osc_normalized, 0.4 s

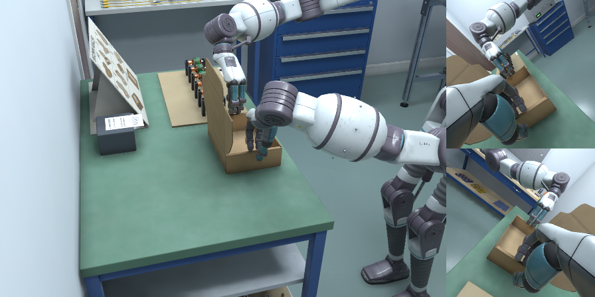R 734 -152 964, 7 9 -99, 1 100 9, 25, tips 21 35 153, 33 79 153, 9 81 154. L 739 105 960, 8 -9 -99, 1 100 -9, 24, tips 21 -34 153, 34 -80 154, 9 -78 152. Base. Camera 1107 1102 1656, -22 -81 -55, -96 26 0

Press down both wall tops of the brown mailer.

[0.044, -0.143, 0.318, -0.030, -0.105, -0.011, 0.37, 0.000, -0.019, 0.000, 0.001, 0.034, 0.002, 0.000, 0.019, 0.000, 0.024, 0.153, 0.404, -0.126, -0.103, 0.022, 0.32, 0.000, 0.020, 0.000, -0.002, -0.034, 0.000, 0.003, -0.043, 0.007, 0.002, 0.000, 0.000]
